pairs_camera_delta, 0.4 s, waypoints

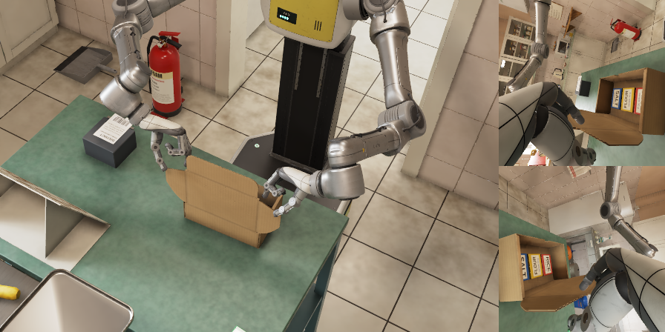R -197 -6 1741, 15 96 23, 98 -17 5, 26, tips 14 21 134, 17 80 136, 7 47 80, -11 44 71. L 59 94 1669, -61 66 44, 48 75 -46, 26, tips 14 -21 134, 17 -80 136, 6 -47 81, -11 -44 71. Base. Camera 2362, 5 -66 -75

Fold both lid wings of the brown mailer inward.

R: position x=+3 y=+18 z=+24 rotation rx=+1.5 ry=+6.1 rz=+4.6 grip=+1 thumb thumb_x=+1 thumb_y=+0 thumb_z=+0 index index_x=+0 index_y=+0 index_z=+0 middle middle_x=+0 middle_y=+1 middle_z=+0 ring ring_x=+0 ring_y=+0 ring_z=+0 | L: position x=-1 y=+16 z=+25 rotation rx=+2.9 ry=-4.9 rz=-5.9 grip=+1 thumb thumb_x=+0 thumb_y=+0 thumb_z=+0 index index_x=+0 index_y=+0 index_z=+0 middle middle_x=+0 middle_y=+0 middle_z=+1 ring ring_x=+0 ring_y=+0 ring_z=+0 | base forward=+0 left=+0 turn_left=+0.0
